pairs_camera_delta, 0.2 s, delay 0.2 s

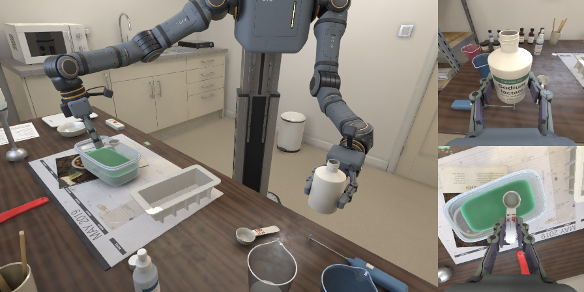R -380 -16 812, 18 85 50, 49 36 -79, 20. L 237 106 580, -62 57 -54, -77 -30 56, 62. Camera 501, 2 -89 -45

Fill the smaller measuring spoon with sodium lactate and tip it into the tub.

R: position x=+0 y=+0 z=+0 grip=-8 | L: position x=+0 y=-1 z=+0 rotation rx=-0.1 ry=+0.0 rz=+0.0 grip=-6
